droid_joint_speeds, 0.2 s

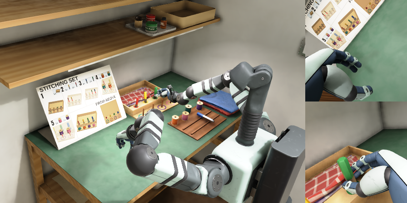R joints 122 27 23 86 14 36 52, 726 -275 71, 81 44 -39, 47 -88 -1, 16, tips 13 25 105, 20 54 105, 5 54 105, -9 37 47. L joints 154 54 54 130 70 -3 -18, 438 241 129, 0 0 -100, -100 -1 0, 40, tips 12 -14 104, 20 -66 105, 6 -66 105, -8 -34 56. Torso joints 564. Base. Camera -282 959 976, 55 -66 -51, -74 -67 7

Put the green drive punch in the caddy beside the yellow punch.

[0.41, 0.21, -0.06, 0.45, 0.21, -0.03, 0.01, 0.74, -0.001, -0.005, 0.000, 0.000, 0.000, 0.000, 0.000, 0.000, 0.000, 0.000, -0.005, 0.005, 0.00, 0.00, 0.00, 0.00, 0.00, 0.00, 0.00, 0.51, 0.000, 0.000, 0.000, 0.000, 0.000, 0.000, 0.000, 0.000, 0.000, 0.000, 0.000, 0.000, 0.000, 0.000, 0.000, 0.00]
